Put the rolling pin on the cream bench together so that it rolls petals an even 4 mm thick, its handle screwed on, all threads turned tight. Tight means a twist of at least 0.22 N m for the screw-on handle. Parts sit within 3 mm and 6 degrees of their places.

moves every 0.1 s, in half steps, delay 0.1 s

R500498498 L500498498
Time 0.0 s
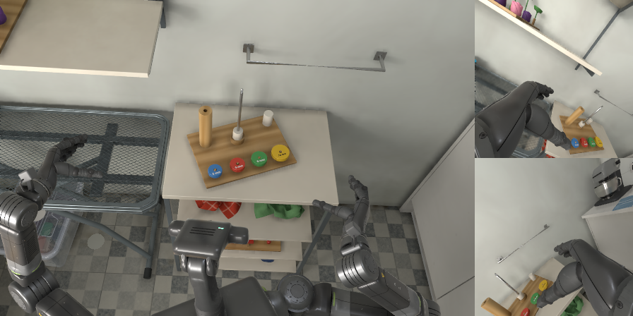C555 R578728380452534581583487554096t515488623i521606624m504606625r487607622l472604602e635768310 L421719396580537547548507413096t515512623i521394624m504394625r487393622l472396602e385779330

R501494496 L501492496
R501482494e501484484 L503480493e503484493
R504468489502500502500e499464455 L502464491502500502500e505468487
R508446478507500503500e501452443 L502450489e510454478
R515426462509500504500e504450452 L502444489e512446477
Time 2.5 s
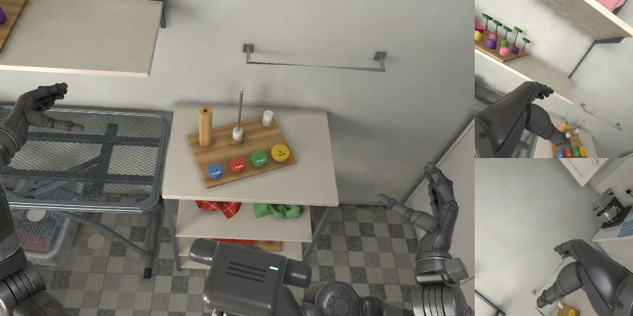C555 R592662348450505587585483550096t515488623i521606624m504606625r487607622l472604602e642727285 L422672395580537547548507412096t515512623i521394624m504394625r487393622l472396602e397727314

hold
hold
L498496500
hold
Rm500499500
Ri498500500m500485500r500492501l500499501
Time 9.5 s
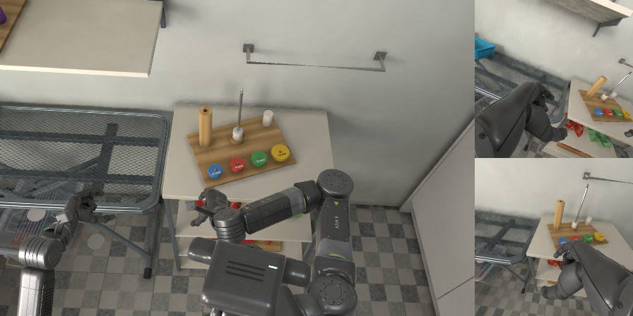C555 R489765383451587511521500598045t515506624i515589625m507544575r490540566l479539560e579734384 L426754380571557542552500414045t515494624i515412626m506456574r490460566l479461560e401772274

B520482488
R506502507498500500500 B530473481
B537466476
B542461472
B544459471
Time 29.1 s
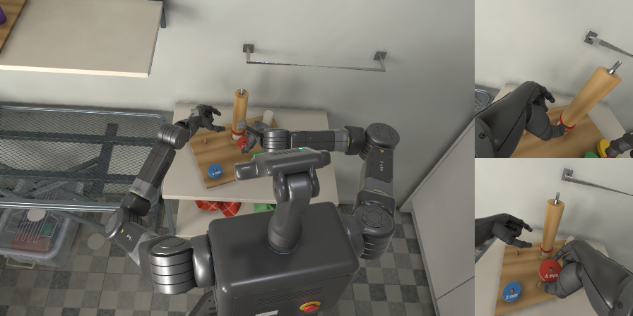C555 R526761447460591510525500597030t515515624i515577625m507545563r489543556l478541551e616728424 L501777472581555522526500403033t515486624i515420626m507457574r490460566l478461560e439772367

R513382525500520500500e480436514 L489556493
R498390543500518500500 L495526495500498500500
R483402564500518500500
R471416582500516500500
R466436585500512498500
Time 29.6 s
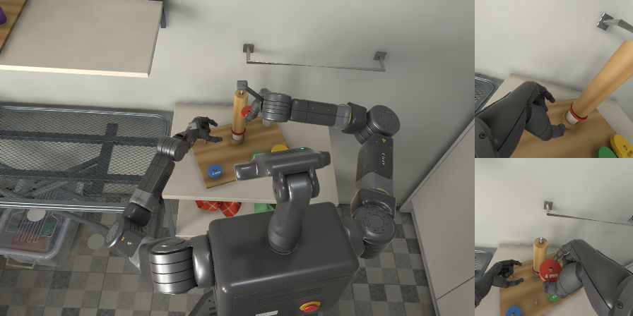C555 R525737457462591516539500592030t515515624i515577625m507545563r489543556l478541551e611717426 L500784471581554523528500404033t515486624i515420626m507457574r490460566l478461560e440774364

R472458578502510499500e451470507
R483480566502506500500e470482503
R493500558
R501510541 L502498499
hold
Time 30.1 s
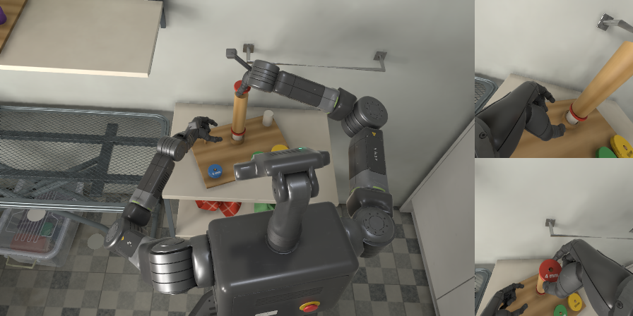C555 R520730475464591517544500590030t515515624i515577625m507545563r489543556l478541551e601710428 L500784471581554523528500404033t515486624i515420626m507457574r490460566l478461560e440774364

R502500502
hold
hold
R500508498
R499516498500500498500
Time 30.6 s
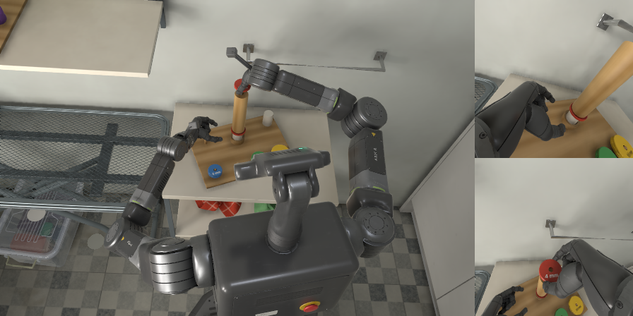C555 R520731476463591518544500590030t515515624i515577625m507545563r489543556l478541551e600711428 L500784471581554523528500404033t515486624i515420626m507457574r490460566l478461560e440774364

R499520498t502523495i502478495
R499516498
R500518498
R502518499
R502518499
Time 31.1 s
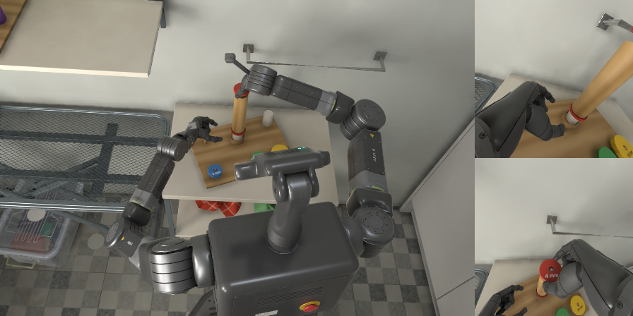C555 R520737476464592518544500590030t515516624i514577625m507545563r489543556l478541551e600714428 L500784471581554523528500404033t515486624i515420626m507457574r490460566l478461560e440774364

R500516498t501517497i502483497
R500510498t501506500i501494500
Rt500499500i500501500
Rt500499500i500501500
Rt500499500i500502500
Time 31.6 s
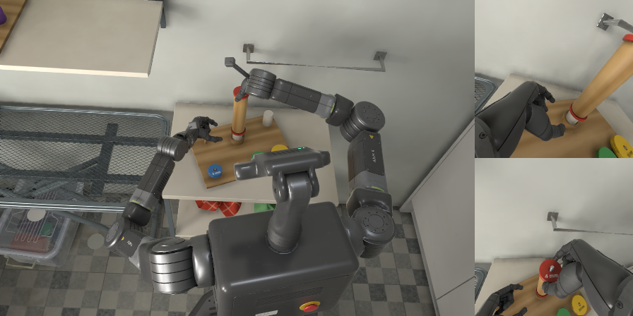C555 R520739476464592518544500590034t515513624i514579625m507545563r489543556l478541551e601716428 L500784471581554523528500404033t515486624i515420626m507457574r490460566l478461560e440774364

Rt500498500i500502500
Rt500495500i500505500m500500502r500499501l500499501
Rt500497500i500504500m500499505r501497503l500499504
Rm500498507r500498506l500499503
Ri501500500m500499507l501499506
Rm500500506r500500503l501499504
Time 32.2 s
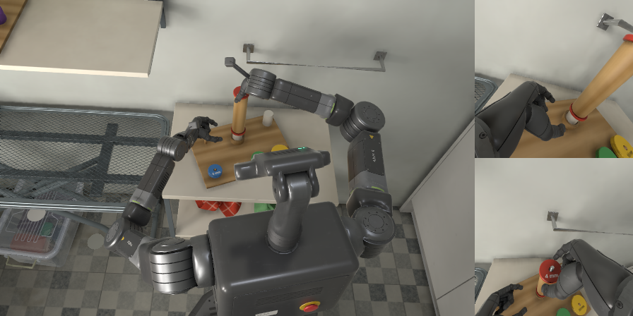C555 R520739476464592518544500590039t515510624i514584625m507543569r490540560l478540555e601716428 L500784471581554523528500404033t515486624i515420626m507457574r490460566l478461560e440774364

Rr500500502l501499504
Rt500501500r500500502
Rr500500502
Rr500500502
Rr500500502
R505486495t500497500i500503500
R514466491
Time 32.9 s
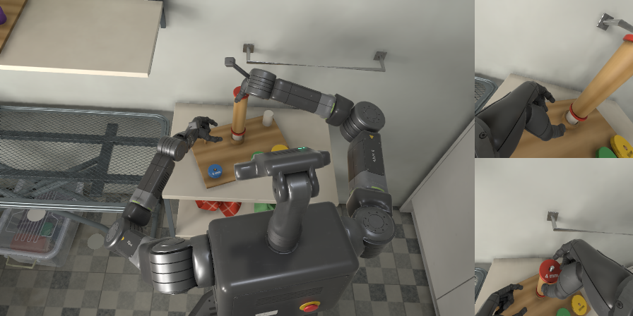C555 R520739476464592518544500590038t515510624i515583625m507544574r490540565l479539560e601716428 L500784471581554523528500404033t515486624i515420626m507457574r490460566l478461560e440774364

R527454488500496498500
R538460488499488494500e539476492
R543490491500478490500t500505500i500495500
R539530499499470485500
R534560506500464484500i500495500
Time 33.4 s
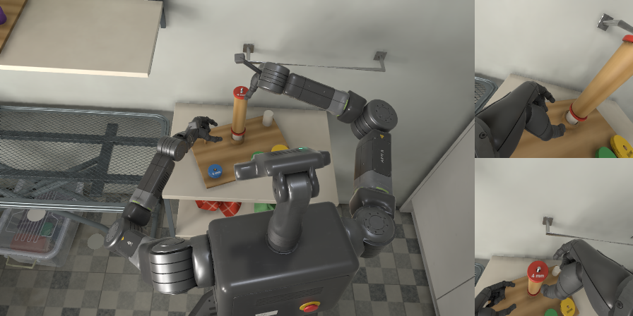C555 R528735474468594514532497595037t515511624i515582625m507544574r490540566l479539560e610713426 L500784471581554523528500404033t515486624i515420626m507457574r490460566l478461560e440774364

R531570509500464484500
R532570512500464484500t500509499i500491499m500500499r500501498l500500499
R531570515500464484500t500499500i500499500m500500501r500501500l501500500
R531570526500464484500t500508499i500492499m500500499r500500499l500500499e529524488
R529570533500464484500t500497500i500504500m500500501r500500501l500500501e523518491
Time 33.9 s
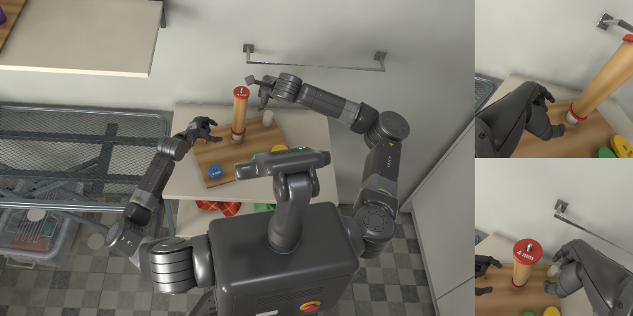C555 R535751477478597505503495600029t515515624i515577625m507544574r490541565l479539559e618720424 L500784471581554523528500404033t515486624i515420626m507457574r490460566l478461560e440774364

R531570544500464484500
R531570550502464484500
R532570557502464484500
R530570558502464482500
R527564553502468484500
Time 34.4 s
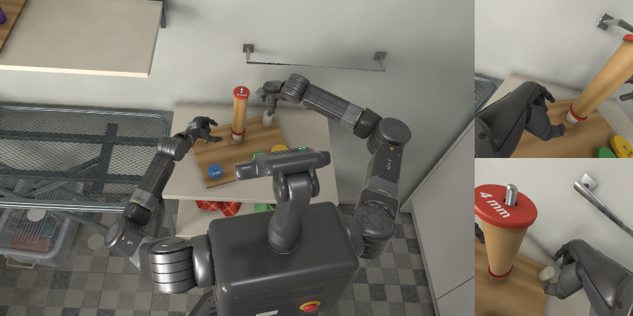C555 R544769490491600500472497596032t515514624i515579625m507544574r490540566l479539560e621725422 L500784471581555523528500404033t515486624i515420626m507457574r490460566l478461560e440774364

R521552542501474488500
R515532526502482492500
R507514512
hold
R499496498500500500500
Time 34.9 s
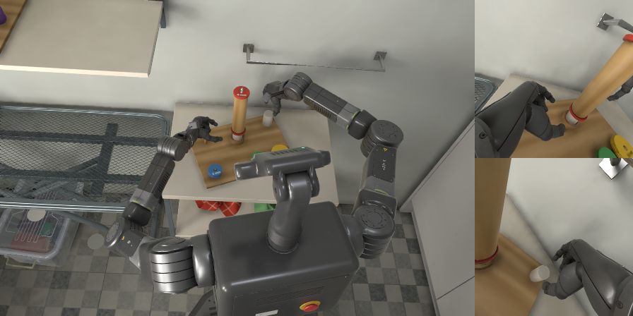C555 R548779498499600500457500590032t515514624i515580625m507544574r490540566l479539560e618729423 L500784471581555523528500404033t515486624i515420626m507457574r490460566l478461560e440774364

hold
hold
R500498498
hold
R500508498t500503500i500498500
R499526498t501510499i501491499m500500498r500500499l500500498
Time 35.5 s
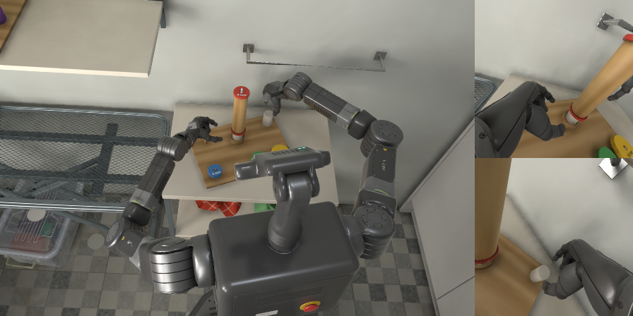C555 R548779498499600500457500590032t515514624i515579625m507544574r490540566l479539560e618729423 L500784471581555523528500404033t515486624i515420626m507457574r490460566l478461560e440774364

R499540498t500504500i500497500m499500500r500499500l500500499e494512501
R499540498t500498501i500502501r500500501
R500530498i499504501m500500501r500500501l501500501
R500528498t500497500
R500520498
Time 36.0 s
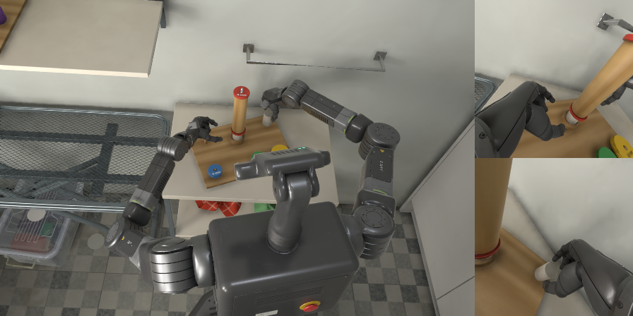C555 R548789498499600500457500590029t515516625i515578626m506544574r490540566l479539560e617732423 L500784471581554523528500404033t515486624i515420626m507457574r490460566l478461560e440775364

hold
R500502498
hold
Rt500506500i500494500
Rt500512500i500488500
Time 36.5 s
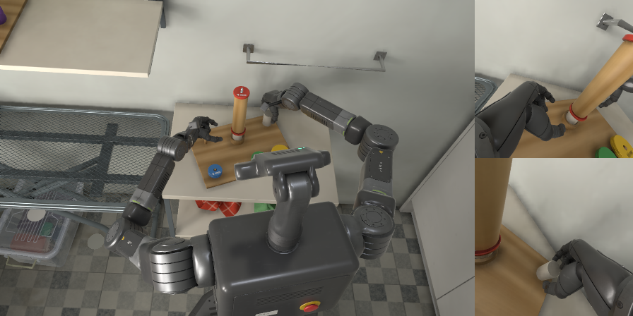C555 R548791498499600500457500590028t515517624i515576626m506544574r490540566l479539560e617733423 L500784471581554523528500404033t515486624i515420626m507457574r490460566l478461560e440775364

Rt500512500i501487500
Rt500510500i500494500
Rt500505499i501492498m500500499r500500499l500500499
Rt501513496i502484495m500500497r500500497l500500498
Rt502519494i504477492l501500497
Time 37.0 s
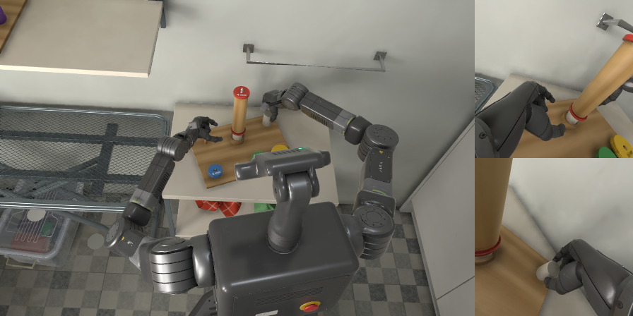C555 R548790498499600500457500590018t515523625i515570626m506544574r490540566l479539559e616733423 L500784471581554523528500404033t515486624i515420626m507457574r490460566l478461560e440775364

Rt502521494i503479493m500500497r500500497
Rt502523494i503479494m500500497r500500497l501500497
Rm500500497r500500497
Rm500500497r500500497l500500498
R500496498i503478493m500500497r500500497l500500498
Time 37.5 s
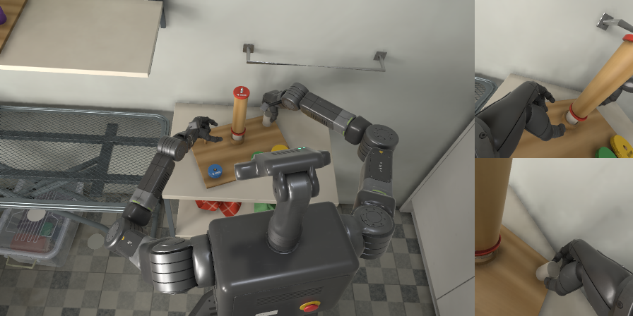C555 R548791498499600500457500590017t515523624i516568626m507544568r490540561l479539555e616733423 L500784471581554523528500404033t515486624i515420626m507457574r490460566l478461560e440775364

hold
R500492498m500500497r500501498l500501498 L504500499
R500474498 L521514505
R503454495500498500500 L542528512
R528448476500494500500t503523493m500501498r499501499l500501499 L556536515
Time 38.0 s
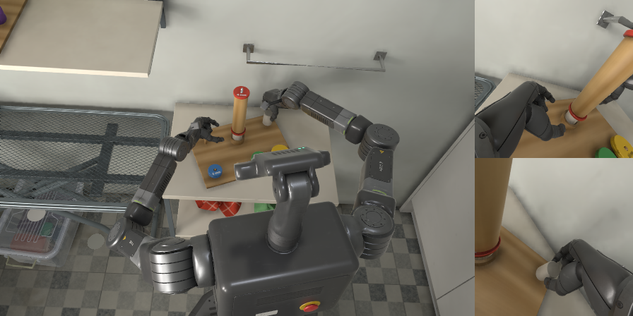C555 R548788498499600500457500590017t515523624i516568626m507544564r491541558l479540552e617733423 L503786472581555523528500404033t515486624i515420626m507457574r490460566l478461560e441775364

R552454452500488500500 L556534515
R564452435500480500500 L549522511
R551442430500476500500t502522494r500501499l500501499 L541510507
R516420440500478500500e546462478 L533504508
R482400455498480500500 L529502507
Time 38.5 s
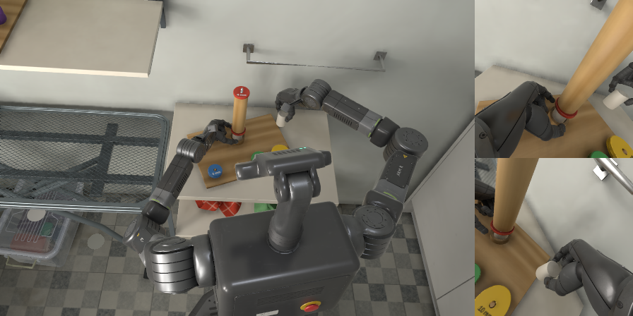C555 R559775485500600500445499584018t515524624i516568626m507545563r490542557l478541551e633728416 L515792475581554523528500404033t515486624i515420626m507457574r490460566l478461560e451778368

R459386466498480500500 L518500504
R456388469498480500500 L506500501
R458388470500482500500
R458386468500482500500e474450516
R458386468500482500500e470448516
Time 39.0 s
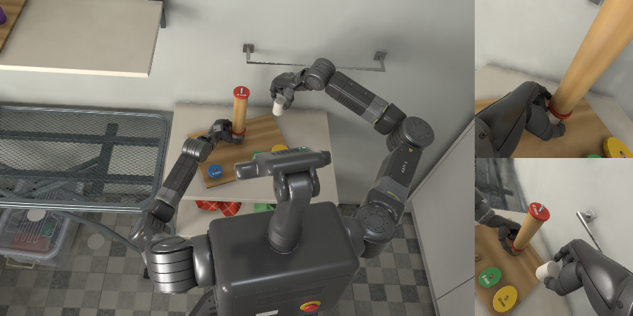C555 R549746477500600500431500572018t515524624i516568626m507545563r490542556l478542551e631715418 L518793476581555523528500404033t515486624i515420626m507457574r490460566l478461560e455779370

R458386470500482500500e463448516
R452388475500482500500e455452518
R446396484500480500500e444452520
R429424512500478500500e420460527
R417454538500478500500 Le495492503
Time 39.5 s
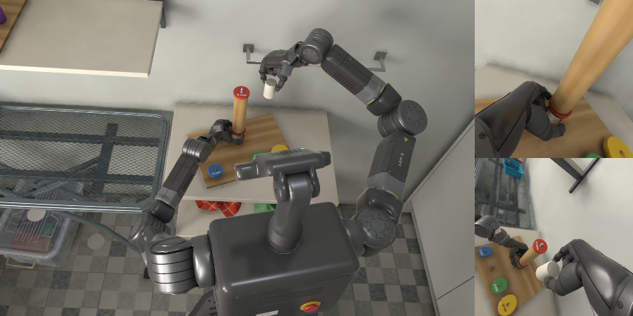C555 R539722472500600500421500561018t515524624i516568626m507545563r490542556l478542551e623705421 L518793476581555523528500404033t515486624i515420626m507457574r490460566l478461560e455779370

R414488542500482500500 L498498498
R426500526500488500500
R442512501
R457512484502498500500t503522494r500501499
R475510482
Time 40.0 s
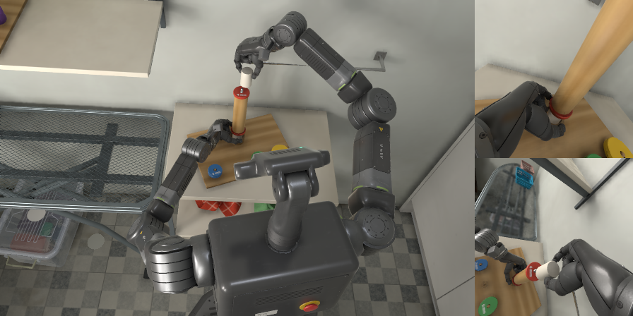C555 R521721478500600499415501552018t515524624i516568626m507545563r490542556l478542551e602701426 L518793476581554523528500404033t515486624i515420626m507457574r490460566l478461560e454778370

hold
hold
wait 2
R502498498
R502504500500500498500
R502508500
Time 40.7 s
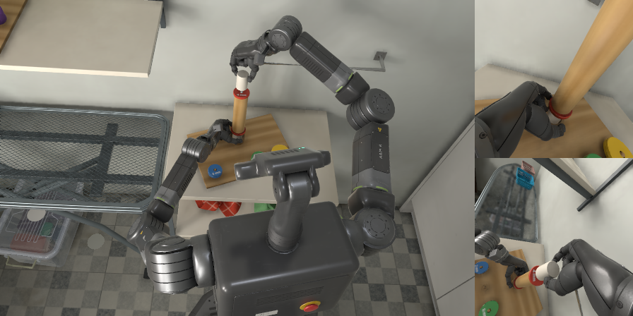C555 R519722477500600500414500552018t516523624i516568626m507545563r490543556l478542551e601701427 L518793476581554523528500404033t515486624i515420626m507457574r490460566l478461560e454778370

R500510500
R500508498
R500508498
R501508496
R500508498
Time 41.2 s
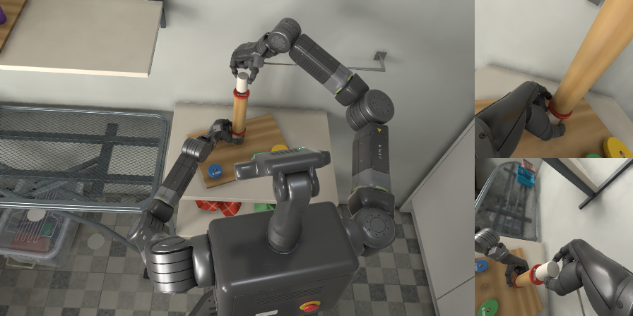C555 R519724477501600500414501552018t516523624i516568626m507545563r490543556l478542551e602703427 L518793476581554523528500404033t515486624i515420626m507457574r490460566l478461560e454778370

R500508498
R500508498
R500508498
hold
R500498498
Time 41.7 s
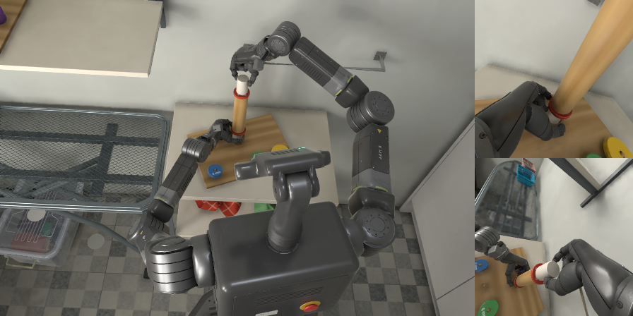C555 R519727477501600500414500552018t516523624i516568626m507545563r490543556l478542551e602704427 L518793476581554523528500404033t515486624i515420626m507457574r490460566l478461560e454778370

hold
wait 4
Lt500498500i500502500
R501498496500506500500t503533488i505468487r500500501l500500501 Lt500493500i500508500
R501498496500540500500t504541483i506461482 Lt500488500i500512500
R500498498502576499500t505541482i508461481 Lt500489500i500512500
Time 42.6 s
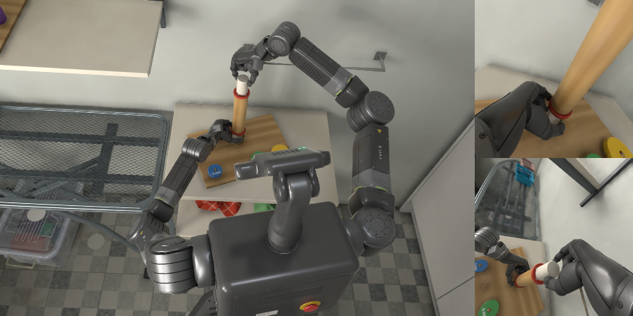C555 R519727477501600500416501555017t516524624i515568625m507545563r490543556l478542551e602704427 L518793476581554523528500404026t515482624i515425626m507457574r490460566l478461560e454778370

R499498498502596499500t505542482i508460481r500500499 Lt500490500i501512500
R499498498502598500500 Lt500496499i501509498l501500499
R499498498502598500500e451462497 Lt502480494i503524492m500500498r500500497l501500498
R498498500500598500500t504539483i508461482l501500499 Lt504466486i506537483m500500497l501500497
R499498498500598500500t503537485i507463484 Lt505461483i508540480m500500497r500500497
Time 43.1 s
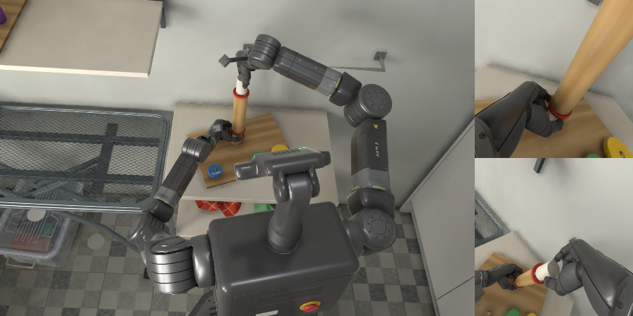C555 R519727477501600500481500598017t516525624i515568625m507545563r490543556l478542551e598697426 L518793476581554523528500404017t515476624i515431626m507457573r490460565l479461559e454778370

R498498498502598500500t503535486i506465485 Lt505460482i508542479m500500497r500500497l501500497
R500498498502594498500t503534487i506466486 Lt505460483m500500497r500500497
R500498498500588498500t503526492i504474491e409490487 Lm500500497r500500497l500500498
R501498496500566500500t502509498i500491498e428484483 Lt505461483m500500497r500500497l500500498
R501498496500542500500t501499500i498500500
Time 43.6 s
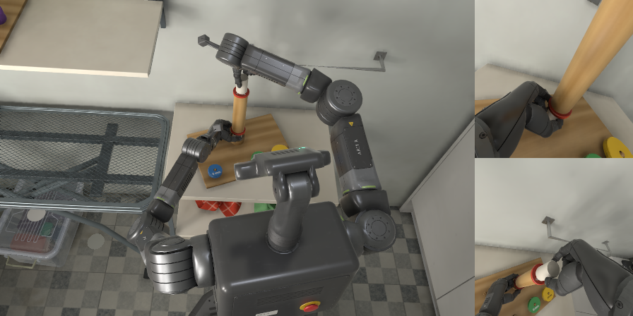C555 R519727477501600499555500583017t514524624i517569626m507545563r490543555l478542550e578693424 L518793476581554523528500404016t515474624i515431626m507456568r490460560l479461555e454778370

R501498496500514500500t501499500i498501500e483490492 Lm500500497r500499497l500499498
R501498496500492500500t502499500i499502500
R501498496500458500500t502499500i500502500
R503498497500428500500t501495500i500505500m500500502r500499502l500499501 Lm500499498r499499499l500499499
R503498497500404500500t500493500i500506500m500499506r500497503l500499503e598504512
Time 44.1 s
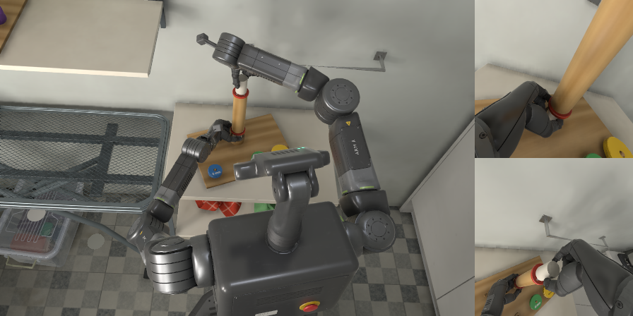C555 R519727477502600499544500590023t516520624i515573626m507545563r490542556l478542551e580690424 L518793476581554523528500404016t515475624i515431626m507456564r490459557l479459552e454778370

R503498497500390502500t499496500i500504499m500498507r500498506l500498506
R500498498500382502500t499499500m500499507r500499504l500499504 Lr500498499l500499499
R500498498500380502500t500501500m500500505r500500503
R500498498500382502500m500501504r500501504l501500502
R500496498500386502500t500501500
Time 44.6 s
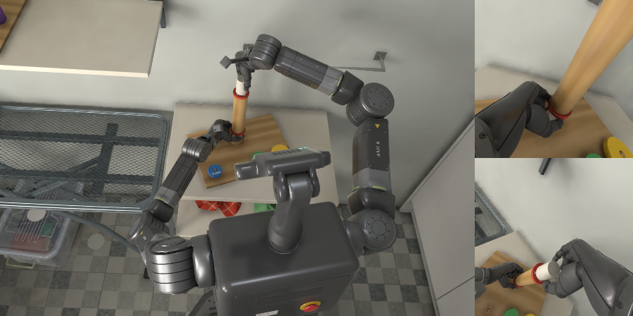C555 R519727477502600500459501591028t515517624i515576625m507543572r490540562l478540556e599695426 L518793476581555523528500404016t515475624i515431626m507455563r490457556l478458551e454778370

R500496500500386502500r500500502
R500498500500390502500r500500502l500500502
R500500498500388502500
R499498498500388500500
R497498497500400500500l500499501
